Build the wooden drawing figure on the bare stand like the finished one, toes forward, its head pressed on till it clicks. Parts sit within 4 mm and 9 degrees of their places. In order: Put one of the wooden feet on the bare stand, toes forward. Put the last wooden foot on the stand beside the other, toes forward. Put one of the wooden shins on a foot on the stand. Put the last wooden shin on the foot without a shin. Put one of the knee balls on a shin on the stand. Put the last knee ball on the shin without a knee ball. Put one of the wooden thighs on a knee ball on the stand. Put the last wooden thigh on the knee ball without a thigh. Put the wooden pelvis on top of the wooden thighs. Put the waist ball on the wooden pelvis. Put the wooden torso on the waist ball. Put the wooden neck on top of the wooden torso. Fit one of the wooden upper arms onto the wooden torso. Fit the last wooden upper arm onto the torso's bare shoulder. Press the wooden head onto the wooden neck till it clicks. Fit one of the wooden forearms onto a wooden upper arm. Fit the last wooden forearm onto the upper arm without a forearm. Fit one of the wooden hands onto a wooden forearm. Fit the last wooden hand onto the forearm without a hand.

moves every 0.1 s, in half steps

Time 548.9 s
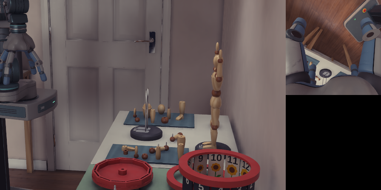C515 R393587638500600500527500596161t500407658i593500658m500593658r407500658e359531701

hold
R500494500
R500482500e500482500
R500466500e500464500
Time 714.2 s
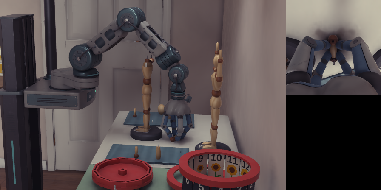C515 R542655669500600500519500402024t500478656i521500657m500521656r481500657e493539686

hold
R500484500
R500462500
R500430500
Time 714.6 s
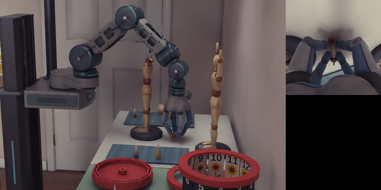C515 R541649669500600500519500402024t500478656i521500657m500521656r481500657e492537687

R498404498
R495390497500496502500
R491388494500494502500
R486390488500490500500
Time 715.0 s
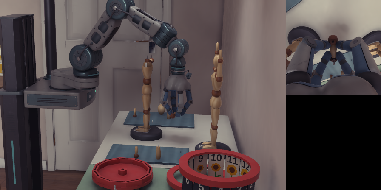C515 R540626668500600500522500402024t500478656i521500657m500521656r481500657e482527690

R481390483500484500500e445470501
R474390480500482502500e447474499
R468392479500482502500e449476501
R464394478500482502500
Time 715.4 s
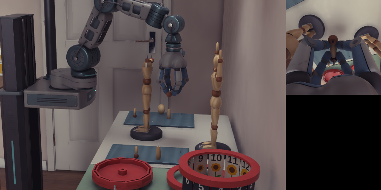C515 R534603664501600500534500406024t500478656i521500657m500521656r481500657e471521690

R457398477500480502500
R451400476500480502500
R446404479500482502500
R436410485500482502500
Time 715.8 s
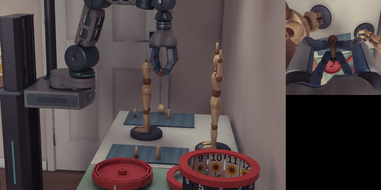C515 R523582659500600500547500412024t500478656i521500657m500521656r481500657e460517691

R430420492500482500500
R432444506500484500500
R440470517500488502500
R459496523500492502500
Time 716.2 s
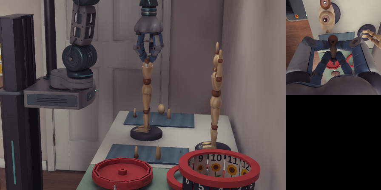C515 R510572661501600499556499417024t500478656i521500657m500521656r481500657e448514695

R476510523500494502500
R488510514
R497504505
hold
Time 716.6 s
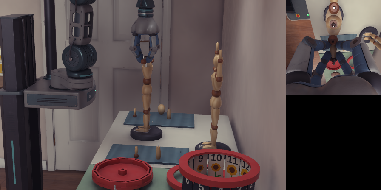C515 R508574663500600500558500418024t500478656i521500657m500521656r481500657e444514697

hold
R500500500
R500502500502502500500
R500504502500504500500
R500504502500506500500t500508497i485499493r514499493
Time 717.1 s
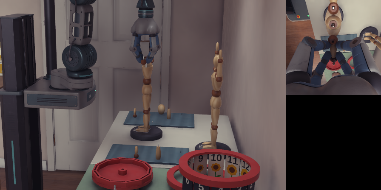C515 R508574664500600500557500418024t500478656i521500657m500521656r481500657e444514697

R503504504500506500500i485499493r514499493
R500506502i485499493r514499493
R500510500i486499494r514499494
R500512500i486499494r514499494
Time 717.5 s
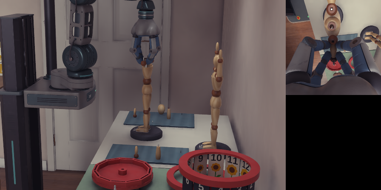C515 R508576664500600500554500416024t500478657i521500657m500521656r481500657e444514697

R500512500i485499493r514499493
R500512500i485499493r514499493
R500510500i485499493r514499493
R500510500i485499493r514499493
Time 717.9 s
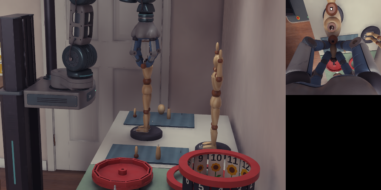C515 R508578664500600500554500416024t500478657i521500657m500521656r481500657e444514697

R500512500i485499493r514499493e497500492
Ri485498493r514498493
Ri485498493r514498493
Ri485498493r514498493
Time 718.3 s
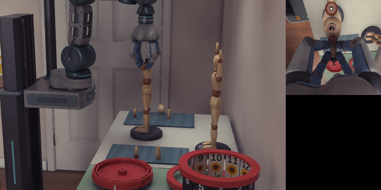C515 R508580664500600500554500416024t500478657i521500657m500521656r481500657e443514696

Ri485498493r514498493
Rt500507497i488499494m500489495r512499494
Rt500503499i495499498m500495498r505499498
Rt500499500i501500500m500501500r499500500
Rt500497500i503500500m500503500r497500500
Rt500495500i505500500m500505500r495500500
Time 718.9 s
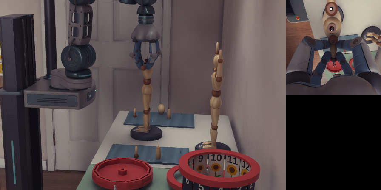C515 R508580664500600500554500416027t500477657i523500657m500523657r479500657e443514696

Rt500490500i510500500m500510500r488500500
Rt500490501
Rt500495501i506500500m500506501r493500500
hold
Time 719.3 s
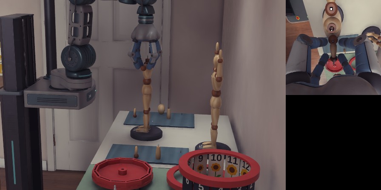C515 R508580664500600500554500416046t500467657i532500657m500531657r468500657e443514696

Rt500501500
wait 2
R500484502
R502462510
R505438530
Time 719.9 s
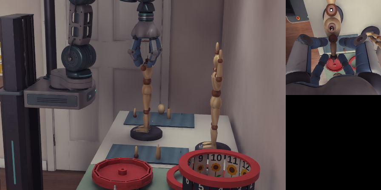C515 R508576665500600500554500416046t500468658i532500657m500532658r468500657e443514696

R511424553
R516430578
R519448594t500498500i502500500m500502500r498500500
R521470606
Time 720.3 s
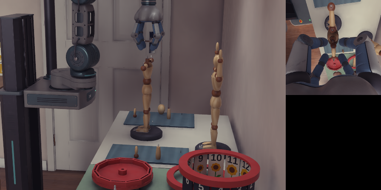C515 R511562680500600500554500416046t500467658i533500657m500532658r468500657e444513701

R524492612
R524514612500498502500
R525530607e509500519
R524548601502498500500e511500514
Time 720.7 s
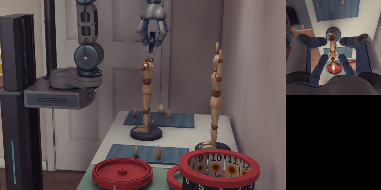C515 R516564703499600499555500416049t500466658i534500657m500534658r466500657e446513707

R521562596
R520572590
R521578584500498500500
R519584574
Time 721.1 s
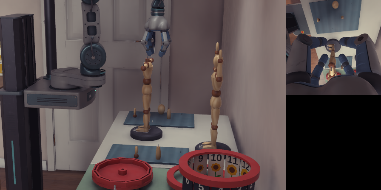C515 R521579723499600499556500417049t500466658i534500657m500534658r466500657e450513711

R518590568502498498500
R515596562
R514600556
R515602552502498500500
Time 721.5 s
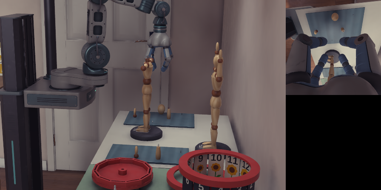C515 R524599736500600499556500417049t500466658i534500657m500534658r466500657e458514716

R515604548
R514608542
R511610539
R510608533502500498500
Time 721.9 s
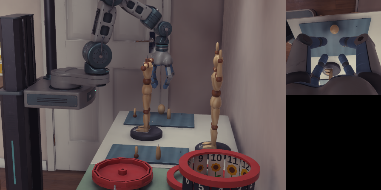C515 R527621746499600499557500418049t500466658i534500657m500534658r466500657e472516724

R509602527e566528531
R507580517
R504554510
R503526504
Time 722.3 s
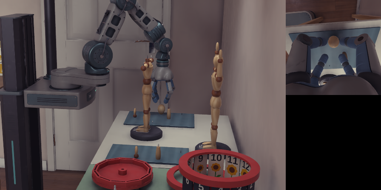C515 R528639750500600499558500418049t500466658i534500657m500534658r466500657e483521730

hold
R500500498
hold
R500504500
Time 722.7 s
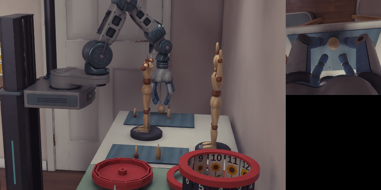C515 R528640750500600500557500418049t500466658i534500657m500534658r466500657e484521731

R500516500
R500530500
R500538502
R500538500
